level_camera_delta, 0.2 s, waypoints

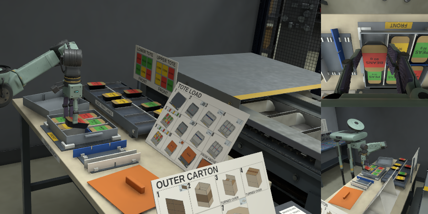R -309 607 1470, 0 100 0, -55 0 84, 58. Base. Camera 1549, 3 34 94, 100 -9 0

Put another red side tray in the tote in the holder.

R500515500500500501496 B500500500
